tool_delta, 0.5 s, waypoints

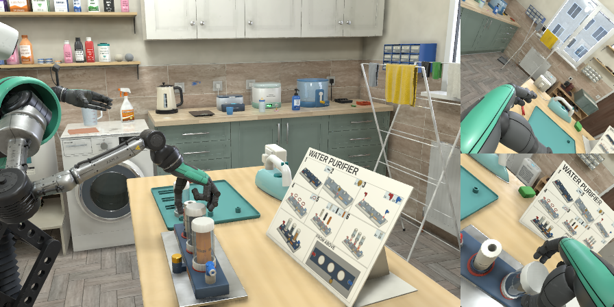R -99 411 1054, 0 100 -1, 94 0 33, 63, tips 15 7 124, 24 86 126, 6 86 126, -10 40 66, -21 39 59. L -530 204 1693, 79 27 -55, -55 -8 -83, 96, tips 15 12 123, 21 -106 124, 4 -106 125, -13 -107 122, -28 -104 102. Base. Camera 570, 0 24 97, 100 2 0

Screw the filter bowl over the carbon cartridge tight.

R500499499499500374499t500500500i500501500m500500500r500500500l500500500 L500500500 B500500500
